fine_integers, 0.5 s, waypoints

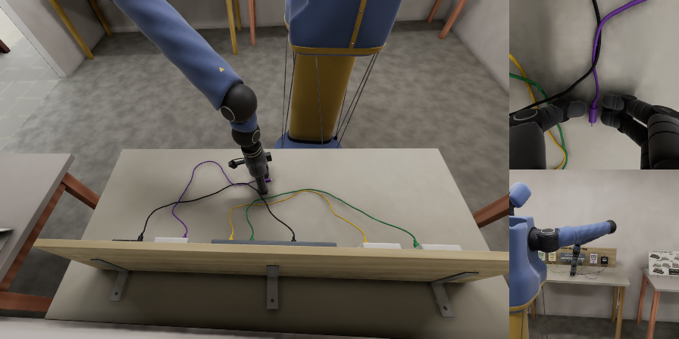R 697 -238 852, -3 15 -99, -97 -24 0, 21, tips 0 -23 158, 15 21 158, -15 21 160. Camera 1126 -165 1570, -55 -13 -83, -14 99 -6
69690,-23777,85234,-23904,18786,1824,2126,0,-2265,15809,1517,2086,15759,-1517,2136,16011

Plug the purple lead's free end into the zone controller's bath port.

69717,-23774,84599,-23855,18742,1900,887,0,-1591,15914,1517,1792,16050,-1517,1174,16012
